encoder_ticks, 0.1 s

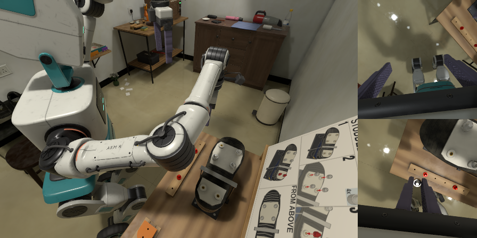R joints 112 30 -92 76 -74 103 -96, 520 -178 197, 0 0 -100, -60 -80 0, 18. L joints 154 4 -134 58 -22 105 -143, 433 81 387, 0 0 -100, 0 -100 0, 128. Torso joints 205. Base. Camera 251 -575 660, 25 67 -70, 93 -36 0
3318,2390,1003,2909,1210,3221,954,18,3797,2089,528,2707,1801,3237,420,128,205,0,0,2048

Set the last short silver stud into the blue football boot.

3358,2416,982,2868,1225,3250,804,10,3798,2089,529,2707,1801,3238,420,128,205,0,0,2048
